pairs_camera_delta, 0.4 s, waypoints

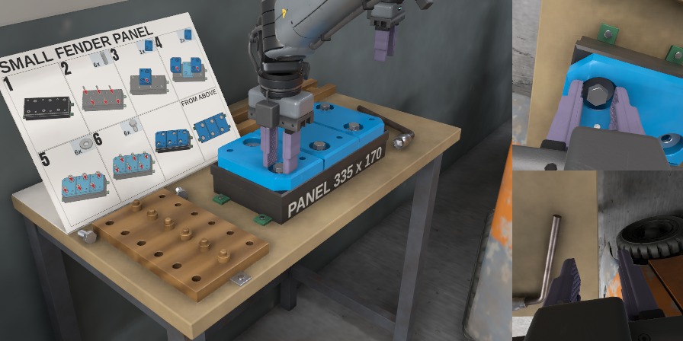R 304 -279 1319, 1 87 48, 54 -41 73, 40. L 40 -16 922, 1 88 47, -80 -27 53, 30. Base. Camera 511, -1 -87 -48

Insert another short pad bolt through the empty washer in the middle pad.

L: position x=-25 y=-23 z=-1 rotation rx=+0.3 ry=+13.9 rz=+7.7 grip=+5 | base forward=+0 left=+0 turn_left=+0.0
